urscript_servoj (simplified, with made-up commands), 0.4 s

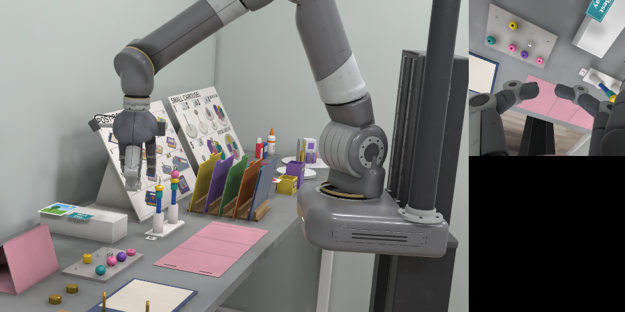R joints -29 19 -36 112 -3 63 58, 539 -13 161, 0 0 -100, 3 -100 0, 22, tips 0 -24 158, 30 122 159, 0 22 160, -30 125 156. Torso joints 702. Camera 354 1580 580, -2 -98 -21, -100 1 7
servoj([-0.5071, 0.3334, -0.6204, 1.9513, -0.0589, 1.0910, 1.0202])
rq_move(218)
set_thumb([0.000, -0.024, 0.158])
set_index([0.030, 0.122, 0.159])
set_middle([0.000, 0.022, 0.160])
set_ring([-0.030, 0.125, 0.156])
set_torso([0.702])

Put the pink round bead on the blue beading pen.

servoj([-0.4645, 0.4271, -0.4253, 1.9190, -0.0242, 0.9792, 0.5929])
set_thumb([0.000, -0.023, 0.158])
set_index([0.030, 0.125, 0.156])
set_ring([-0.030, 0.126, 0.157])
